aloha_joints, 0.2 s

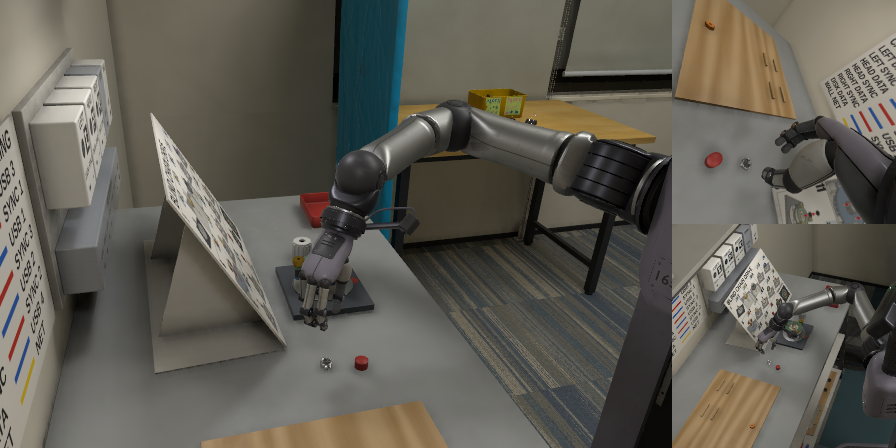R joints 116 80 64 106 -87 -51 1, 504 -280 89, 0 0 -100, 91 41 0, 31, tips 12 17 104, 20 61 105, 5 61 105, -8 34 55. Torso joints 662. Base. Camera 872 263 546, -51 -74 -43, -83 56 4
[2.016, 1.389, 1.111, 1.852, -1.515, -0.882, 0.023, 0.38, 0.012, 0.017, 0.104, 0.020, 0.061, 0.105, 0.005, 0.061, 0.105, -0.008, 0.034, 0.055, 0.662, 0.000, 0.000, 0.000]

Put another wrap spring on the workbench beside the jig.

[2.105, 1.500, 1.151, 1.861, -1.483, -1.021, -0.034, 0.38, 0.012, 0.017, 0.104, 0.020, 0.061, 0.105, 0.005, 0.061, 0.105, -0.008, 0.034, 0.055, 0.662, 0.000, 0.000, 0.000]
